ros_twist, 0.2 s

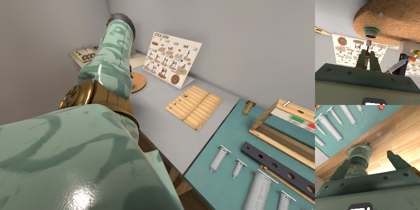R 346 -222 254, 0 0 -100, 0 -100 0, 110. L 223 695 87, 85 30 -43, -33 94 2, 14. Base. Head 66 46. Camera 160 74 458, 28 64 -72, 91 -41 0

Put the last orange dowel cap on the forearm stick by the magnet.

right_twist: {linear: {x: 0.000, y: 0.000, z: 0.000}, angular: {x: 0.00, y: 0.00, z: 0.00}}
right_gripper: {position: 0.110}
left_twist: {linear: {x: 0.001, y: 0.000, z: -0.002}, angular: {x: 0.00, y: 0.00, z: 0.00}}
left_gripper: {position: 0.012}
cmd_vel: {linear: {x: 0.000, y: 0.000}, angular: {z: 0.00}}
head: {pan: 0.00, tilt: 0.00}
